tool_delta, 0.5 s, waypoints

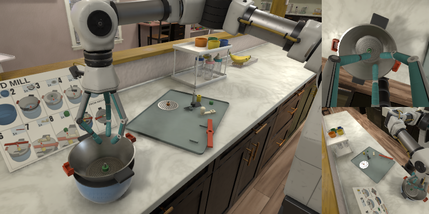R -138 344 451, -2 100 -1, 83 2 56, 26, tips 0 -20 199, 17 10 200, -17 10 200. Base. Camera 504, 1 48 88, 100 -2 0

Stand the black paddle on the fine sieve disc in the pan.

R590661482533559505499t500501500i500500500m500500500 B500500500
